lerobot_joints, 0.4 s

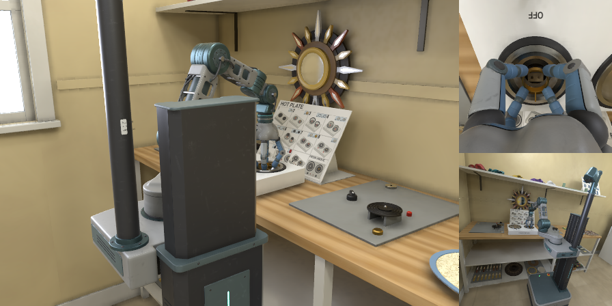R joints 41 40 21 103 0 56 -38, 247 -490 78, 0 0 -100, 73 -68 0, 47, tips 0 -32 156, 32 0 156, 0 34 156, -34 0 156. Torso joints 587. Base. Camera -908 457 505, 80 -54 -25, -57 -82 -2
{"j1.pos": 41.2, "j2.pos": 39.5, "j3.pos": 21.0, "j4.pos": 103.2, "j5.pos": 0.0, "j6.pos": 55.7, "j7.pos": -37.6, "grip.pos": 29, "thumb_x.pos": 0.0, "thumb_y.pos": -32.0, "thumb_z.pos": 155.6, "index_x.pos": 32.0, "index_y.pos": 0.0, "index_z.pos": 155.9, "middle_x.pos": 0.0, "middle_y.pos": 33.7, "middle_z.pos": 156.2, "ring_x.pos": -33.7, "ring_y.pos": 0.0, "ring_z.pos": 156.2, "t1.pos": 587.5, "forward.pos": 0.0, "left.pos": 0.0, "turn_left.pos": 0.0}

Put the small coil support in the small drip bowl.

{"j1.pos": 41.1, "j2.pos": 39.5, "j3.pos": 21.4, "j4.pos": 103.4, "j5.pos": 0.0, "j6.pos": 55.0, "j7.pos": -37.6, "grip.pos": 24, "thumb_x.pos": 0.0, "thumb_y.pos": -31.0, "thumb_z.pos": 155.7, "index_x.pos": 31.1, "index_y.pos": 0.0, "index_z.pos": 155.8, "middle_x.pos": 0.0, "middle_y.pos": 32.5, "middle_z.pos": 155.8, "ring_x.pos": -32.5, "ring_y.pos": 0.0, "ring_z.pos": 156.0, "t1.pos": 587.5, "forward.pos": 0.0, "left.pos": 0.0, "turn_left.pos": 0.0}
